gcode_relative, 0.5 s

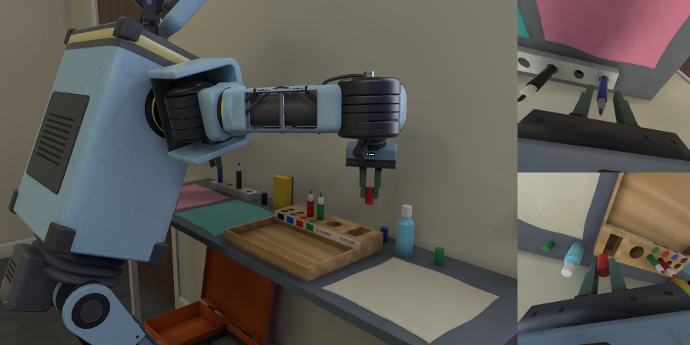R 464 -368 160, 15 9 -98, -55 84 -1, 19. L 531 386 95, 26 0 -96, 1 100 0, 36. Base. Camera -398 -989 452, 62 75 -23, 77 -64 0

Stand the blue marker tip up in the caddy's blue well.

T1 G91 G1 X0.0 Y0.0 Z0.0 A0.0 B0.0 C0.0 S9.5
T2 G91 G1 X3.9 Y0.0 Z-5.8
